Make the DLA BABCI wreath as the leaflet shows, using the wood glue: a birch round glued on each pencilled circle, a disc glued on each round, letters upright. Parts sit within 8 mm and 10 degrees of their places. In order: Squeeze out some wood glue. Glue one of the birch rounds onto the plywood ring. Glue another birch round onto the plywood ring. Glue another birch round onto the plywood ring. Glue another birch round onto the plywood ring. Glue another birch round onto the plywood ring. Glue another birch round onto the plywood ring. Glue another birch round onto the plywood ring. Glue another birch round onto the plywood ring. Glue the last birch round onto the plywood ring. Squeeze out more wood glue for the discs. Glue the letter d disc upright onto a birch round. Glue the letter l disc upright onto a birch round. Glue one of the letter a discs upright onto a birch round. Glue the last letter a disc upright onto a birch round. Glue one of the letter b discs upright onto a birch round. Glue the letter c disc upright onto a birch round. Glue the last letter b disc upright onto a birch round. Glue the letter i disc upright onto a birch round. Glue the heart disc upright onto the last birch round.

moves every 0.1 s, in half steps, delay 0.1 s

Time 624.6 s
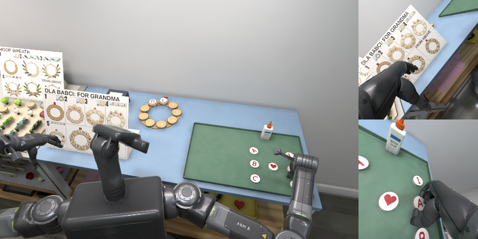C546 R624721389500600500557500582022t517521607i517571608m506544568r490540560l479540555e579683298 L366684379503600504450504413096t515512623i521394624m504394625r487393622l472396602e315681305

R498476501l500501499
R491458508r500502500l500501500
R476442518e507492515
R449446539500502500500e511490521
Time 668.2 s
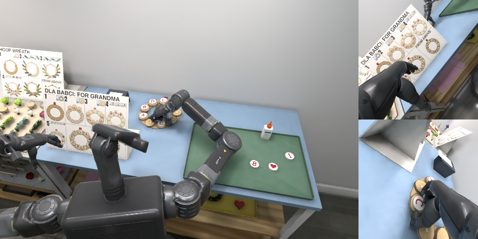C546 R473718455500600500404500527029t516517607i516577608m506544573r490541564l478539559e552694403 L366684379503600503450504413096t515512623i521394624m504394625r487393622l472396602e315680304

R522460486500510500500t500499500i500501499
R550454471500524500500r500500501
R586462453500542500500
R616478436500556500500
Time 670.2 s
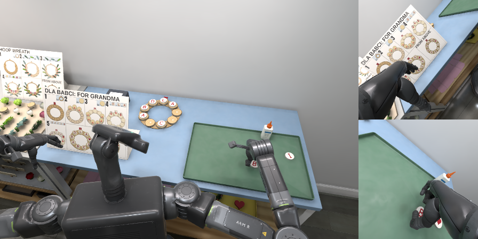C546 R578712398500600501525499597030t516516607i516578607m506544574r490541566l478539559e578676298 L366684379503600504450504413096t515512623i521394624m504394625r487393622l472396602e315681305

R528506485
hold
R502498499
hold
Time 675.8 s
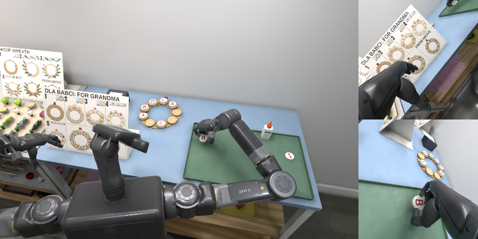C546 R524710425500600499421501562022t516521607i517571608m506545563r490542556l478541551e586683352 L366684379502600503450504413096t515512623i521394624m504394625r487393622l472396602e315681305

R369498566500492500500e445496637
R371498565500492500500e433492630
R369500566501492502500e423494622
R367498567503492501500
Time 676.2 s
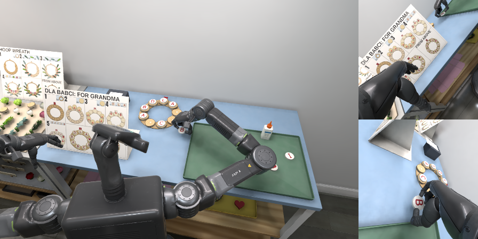C546 R498710438500600499418501557022t516521607i517571608m506545563r490542556l478541551e576683379 L366684379502600503450504413096t515512623i521394624m504394625r487393622l472396602e315681305

R374500563503494501500
R381504559
R397506554503498501500
R415504545e425492554
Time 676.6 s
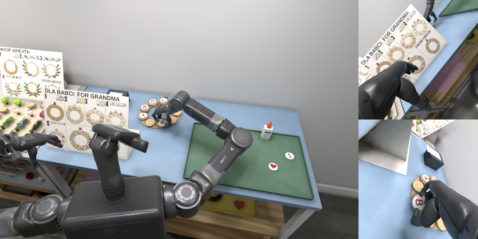C546 R472710450500600499415501553022t516521607i517571608m506545563r490542556l478541551e557682399 L366684379503600503450504413096t515512623i521394624m504394625r487393622l472396602e315680305

R439502534
R460502523
R478500514
R492500505
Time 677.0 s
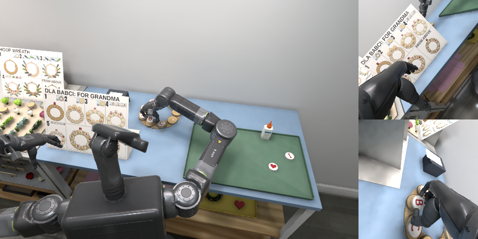C546 R457711458500600500415500552022t516521607i517571608m506545563r490542556l478541551e544681408 L366684379503600503450504413096t515512623i521394624m504394625r487393622l472396602e315681305

hold
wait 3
R503498498
R505496497
hold
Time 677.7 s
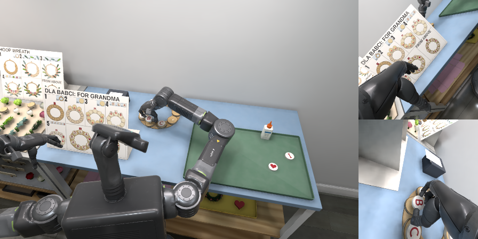C546 R457712458500600500415500552022t516521607i517571608m506545563r490542556l478541551e544681408 L366684379503600503450504413096t515512623i521394624m504394625r487393622l472396602e315681305

hold
hold
R502506499500502500500
R502514499500504500500
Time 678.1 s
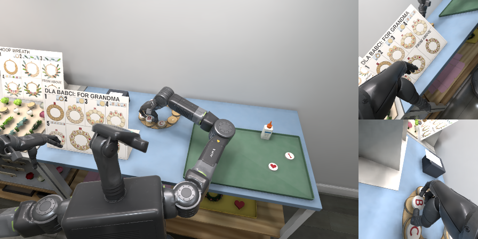C546 R457711458500600500415500552022t516521607i517571608m506545563r490542556l478541551e544681408 L366684379503600503450504413096t515512623i521394624m504394625r487393622l472396602e315681305

R503522498500506500500
R503524498
R503522498
R502516499t501505498i500495499r500501500
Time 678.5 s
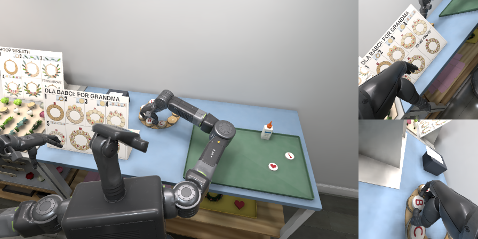C546 R457716458500600500416500555022t516521607i517571608m506545563r490542556l478541551e545682408 L366684379503600503450504413096t515512623i521394624m504394625r487393622l472396602e315681305

Rt500502500i500498500
R502502499t500499500i500501500r500499500
Rt499498500r500499500
Rt499498500i500502500
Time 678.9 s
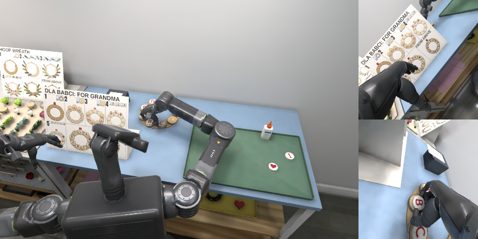C546 R457718458500600500416500555023t516521607i517573608m506545563r490542556l478541551e545684408 L366684379503600503450504413096t515512623i521394624m504394625r487393622l472396602e315681305

Rt499497500i500502500
Rt499496500i500504499
hold
Rt499497500
hold
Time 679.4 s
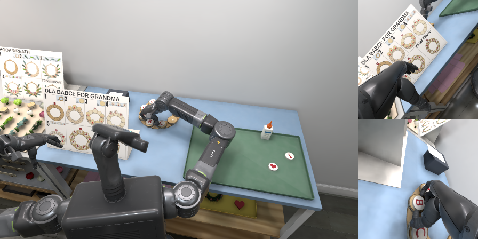C546 R457718458500600500416500555029t516517607i517576607m506545563r490542556l478541551e545684408 L366684379503600503450504413096t515512623i521394624m504394625r487393622l472396602e315681305

R502498499i500501501
Rt500499500i500500501
hold
Ri500499500
hold
Rt501500500
R502490499t501501500
R502474499i499500500
R502450496m500500501
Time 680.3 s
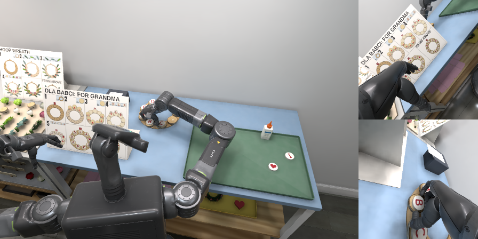C546 R457717458500600500416500555030t516516607i517576607m506545563r490542556l478541551e545684408 L366684379503600503450504413096t515512623i521394624m504394625r487393622l472396602e315681305

R504426495t500501500m500499505r500498503l501498502
R512414490500502500500t500499500i500502500m500498507r500499506l500498505e498454497
R522410486500504500500t500499500m500499507r500499505l500499504
R547416473500510500500m500500506
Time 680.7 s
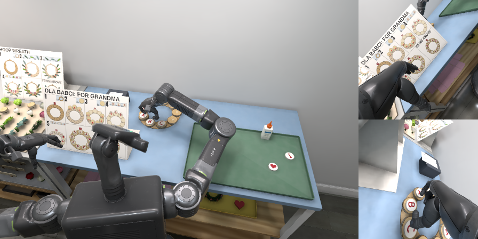C546 R458703457500600500417500555030t516516607i516577607m506543568r490540561l478539555e544678408 L366684379503600503450504413096t515512623i521394624m504394625r487393622l472396602e315681305

R575426455498514501500r500500502l501500502
R604444439500518500500m500500503r500500502
R622468427500522500500r500500502
R633488423500524500500r500500502l500500502
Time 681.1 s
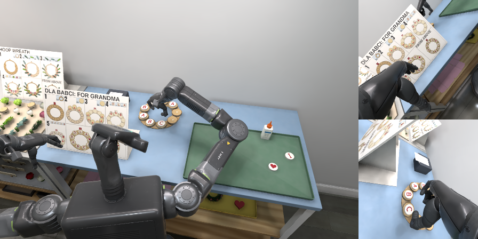C546 R474691449500600501423500563031t516515607i516578607m506543574r490540563l479539557e554672401 L366684379503600503450504413096t515512623i521394624m504394625r487393622l472396602e315680304

R639498424497526499500r500500502e601514391
R643500431497526499500r500500502l500500502
R645500434497526499500
R647498440500524500500
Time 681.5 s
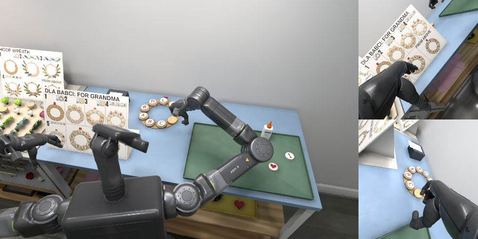C546 R501690435500600500435499576031t516515607i516578607m506543574r490540566l478539559e574675381 L366684379503600503450504413096t515512623i521394624m504394625r487393622l472396602e315681305

R647500445499524498500
R649500451499526498500
R651500454497526499500
R651498459498526501500
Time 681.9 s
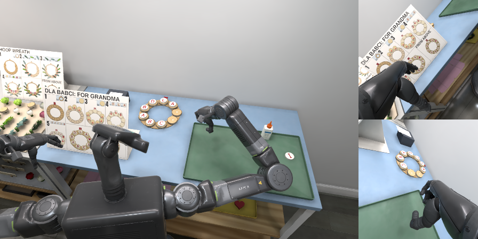C546 R530690425500600501449499586031t516515607i516578607m506543574r490540566l478539560e585681357 L366684379503600503450504413096t515512623i521394624m504394625r487393622l472396602e315681305

R651498461499526498500
R651498466499526498500e506522423
R653498469499524498500e500522441
R653498472500524500500e499518453
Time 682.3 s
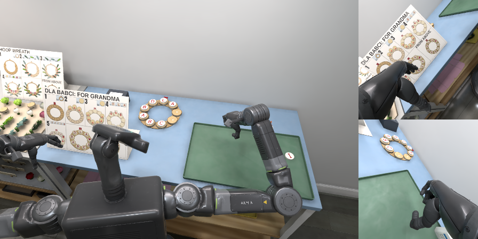C546 R559690419499600500465500594031t516515607i516578607m506543574r490540566l478539560e588684337 L366684379503600504450504413096t515512623i521394624m504394625r487393622l472396602e315681305

R653500472499526498500e497510462
R651498473501526497500e498506475
R654498474501526497500e499504491
R652500475501526497500
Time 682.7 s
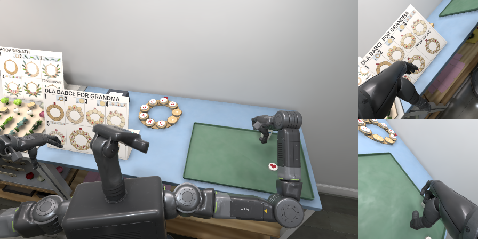C546 R593690413499600500483499599031t516515607i516578607m506543574r490540566l478539560e588687329 L366684379503600504450504413096t515512623i521394624m504394625r487393622l472396602e315681305

R651512473499526498500
R636534476499522498500
R614564478499516498500
R582584484
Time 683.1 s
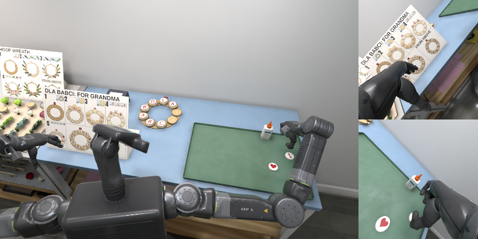C546 R617695409499600500496500600031t516515607i516578607m506543574r490540566l478539560e588687330 L366684379503600504450504413096t515512623i521394624m504394625r487393622l472396602e315681305

R552586488501504497500
R529572493
R516552495e498514485
R506528498
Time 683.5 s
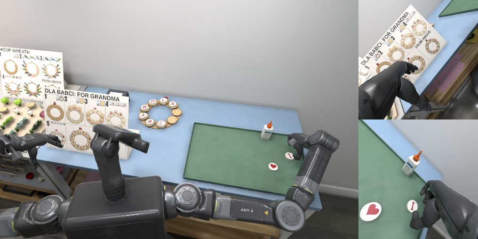C546 R627710407499600500499500600031t516515607i516578607m506543574r490540566l478539560e587688325 L367684379502600504450504413096t515512623i521394624m504394625r487393622l472396602e315681305

R502512499
hold
hold
hold
R498496501
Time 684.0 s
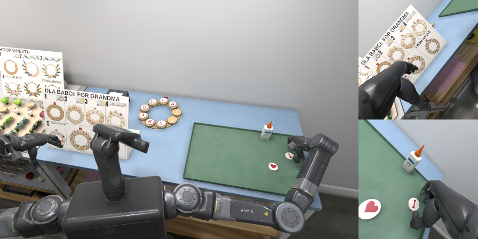C546 R628713407500600500499500600031t516515607i516578607m506543574r490540566l478539560e587689325 L366684379502600504450504413096t515512623i521394624m504394625r487393622l472396602e315681305

R498498501
R500510500
R499522498
R501528497
R499526498
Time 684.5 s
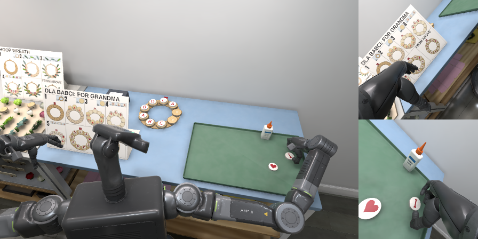C546 R628716407500600500499500600031t516515607i516578607m506543574r490540566l478539560e587689324 L366684379502600503450504413096t515512623i521394624m504394625r487393622l472396602e315681305

R500522500
R498516501t500503499i500497500
Rt500505499i500495500
hold
